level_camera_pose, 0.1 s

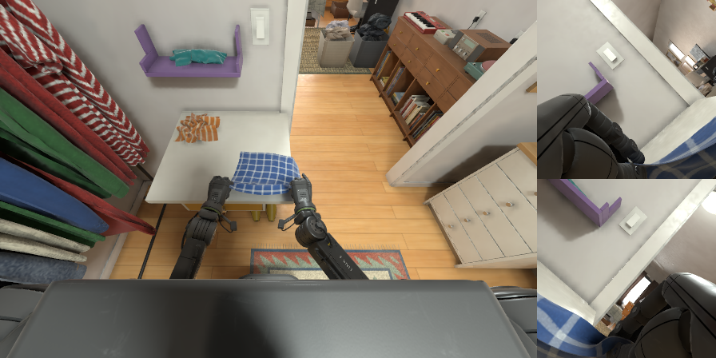R 90 560 335, -6 72 69, -5 -69 72, 0, tips 13 31 105, 19 41 105, 4 39 106, -11 39 102, -23 75 92. L -138 559 335, 13 71 69, -13 70 -70, 0, tips 13 -31 105, 18 -43 106, 4 -40 106, -10 -38 102, -24 -60 91. Base. Head 0 57. Camera 1469, 0 84 54, 100 0 0
R522640334494572569495431572000t500500500i500500500m500500500r500500500l500500500 L465640334513571569487570430000t500500500i500500500m500500500r500500500l500500500 B500500500 E500500

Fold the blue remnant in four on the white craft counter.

R522632340494575566494434575000t501514495i499492497m500496497r500501500 L466631340511574567487568428000t501484494i499508497m500506497l500499500
